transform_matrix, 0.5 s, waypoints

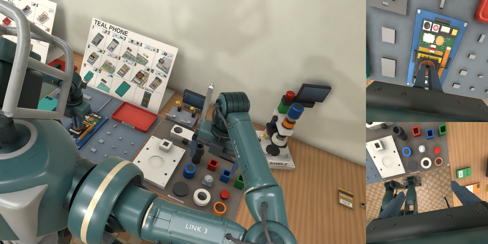R 309 -368 1053, 0 0 -100, 0 -100 0, 110. L 394 179 822, 0 0 -100, 0 -100 0, 9. Base. Camera -194 -404 1675, 68 19 -71, 40 -91 14
right matrix: 1.000 0.001 0.000 0.309 0.001 -1.000 0.000 -0.368 0.000 0.000 -1.000 1.053; gripper: 0.110
left matrix: 1.000 -0.003 0.002 0.394 -0.003 -1.000 0.002 0.179 0.002 -0.002 -1.000 0.822; gripper: 0.009
base: 0.000 0.000 0.000

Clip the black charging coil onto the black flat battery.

right matrix: 1.000 0.000 0.000 0.309 0.000 -1.000 0.000 -0.368 0.000 0.000 -1.000 1.052
left matrix: 1.000 -0.005 0.001 0.394 -0.005 -1.000 0.002 0.179 0.001 -0.002 -1.000 0.809; gripper: 0.000
